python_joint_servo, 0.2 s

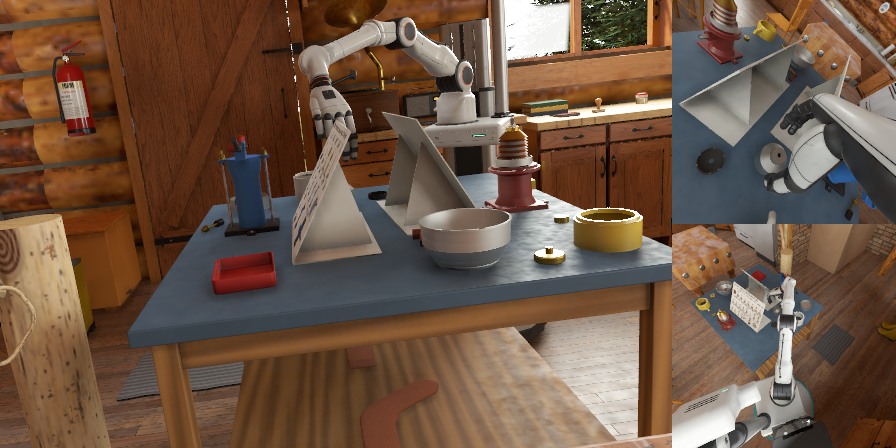R joints 22 56 50 13 74 -93, 804 -169 896, -7 -1 -100, 78 62 -6, 95, tips 21 9 177, 33 125 178, 9 125 178, -14 57 94, -30 55 85. Torso joints 478. Base. Camera 2383 525 1097, -88 -41 -23, -40 91 -11
arm.servo_j([0.377, 0.972, 0.864, 0.228, 1.289, -1.616])
arm.gripper.move(0.095)
arm.move_thumb(0.021, 0.009, 0.177)
arm.move_index(0.033, 0.125, 0.178)
arm.move_middle(0.009, 0.125, 0.178)
arm.move_ring(-0.014, 0.057, 0.094)
arm.move_little(-0.030, 0.055, 0.085)
torso.move(0.478)
base.move(0.000, 0.000, 0.000)

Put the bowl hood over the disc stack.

arm.servo_j([0.383, 0.980, 0.944, 0.359, 1.094, -1.586])
arm.move_thumb(0.021, 0.008, 0.177)
arm.move_ring(-0.014, 0.057, 0.095)
